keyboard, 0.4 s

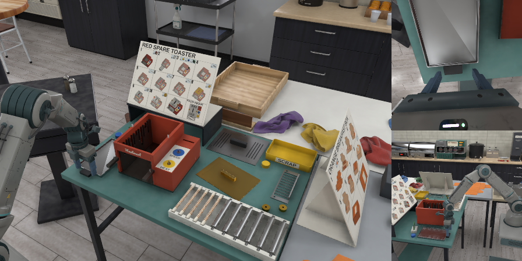R -438 874 968, 0 100 0, 87 0 -50, 75. Base. Camera 913, 0 58 82, 100 0 0

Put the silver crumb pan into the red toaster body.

> a8 f17 w7
